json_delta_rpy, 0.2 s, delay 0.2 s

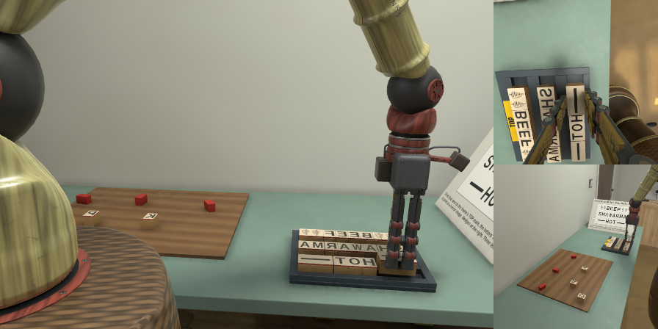R 257 -551 57, 0 1 -100, -96 27 1, 33. Base. Camera -392 -195 386, 96 -14 -25, -14 -99 0

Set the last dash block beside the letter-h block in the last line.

{"arm": {"position": {"x": 0.2, "y": 1.0, "z": -4.7}, "grip": 0.18}}
